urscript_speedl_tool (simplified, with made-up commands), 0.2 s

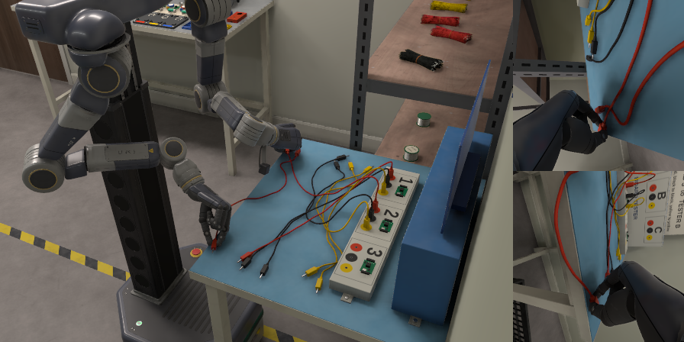R -147 882 921, -9 74 -67, 99 0 -13, 0, tips 15 37 124, 16 59 126, 7 44 68, -10 40 60, -21 40 54. L 45 882 1300, -7 74 67, -99 1 -12, 0, tips 15 -40 124, 15 -61 127, 7 -44 69, -10 -41 61, -21 -40 55. Base. Camera 896, -3 59 81, 100 5 0

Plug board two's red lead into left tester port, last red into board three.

right: speedl(in_tool([-0.004, 0.001, 0.004, 0.00, 0.00, 0.00]), a=5)
right: rq_move(254)
right: set_thumb([0.000, 0.000, 0.000])
right: set_index([0.000, 0.000, 0.000])
right: set_middle([0.000, 0.000, -0.007])
right: set_ring([0.000, 0.000, 0.000])
right: set_little([-0.002, 0.000, -0.005])
left: speedl(in_tool([0.000, 0.000, 0.000, 0.00, 0.00, 0.00]), a=5)
left: rq_move(255)
left: set_thumb([0.000, 0.000, 0.000])
left: set_index([0.000, 0.000, 0.000])
left: set_middle([0.000, -0.001, -0.013])
left: set_ring([0.000, 0.000, -0.008])
left: set_little([-0.001, -0.004, -0.006])
set_base([0.000, 0.000, 0.00])
